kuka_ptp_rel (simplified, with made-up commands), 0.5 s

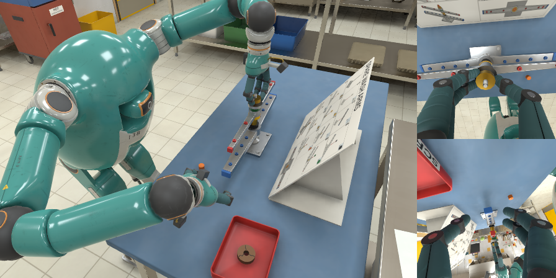R joints 71 75 -31 97 123 -79 -136, 505 -193 112, -4 72 -70, -99 8 15, 58, tips 0 -38 146, 12 37 146, -12 37 147. L joints 126 59 -75 95 -72 98 -34, 504 117 179, 1 0 -100, -16 -99 0, 24, tips 0 21 145, 12 -19 146, -12 -21 146. Torso joints 399. Base. Camera 716 -601 663, -35 67 -66, 90 44 -4

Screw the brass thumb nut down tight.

R: PTP_REL {A1 -0.14, A2 -0.19, A3 -0.15, A4 -0.15, A5 -0.12, A6 0.04, A7 -0.14}
L: PTP_REL {A1 -3.69, A2 -0.77, A3 5.03, A4 0.05, A5 -2.27, A6 2.79, A7 -62.62}
L: GRIP(8.9)
L: SET_thumb({thumb_x 0.0, thumb_y 2.3, thumb_z 1.2})
L: SET_index({index_x 0.0, index_y -1.9, index_z 0.8})
L: SET_middle({middle_x 0.0, middle_y -2.0, middle_z 1.1})
SET_torso({t1 1.2})
